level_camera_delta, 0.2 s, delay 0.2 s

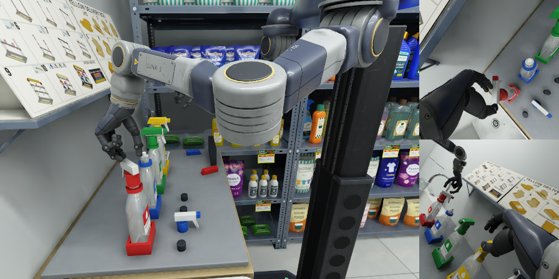R -124 207 988, -46 77 -45, -55 -64 -53, 27, tips 15 26 125, 24 67 126, 7 68 125, -10 40 66, -21 39 59. L -211 242 532, 27 96 -5, 94 -28 -19, 37, tips 15 -20 125, 23 -73 125, 7 -72 125, -10 -40 66, -21 -39 59. Base. Camera 563, 0 36 93, 100 1 0

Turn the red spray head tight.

R500500500500500500499t500499500m500500500r500500500l500500500 L499500501500407500501t500500500i500500500m500500500r500500500l500500500
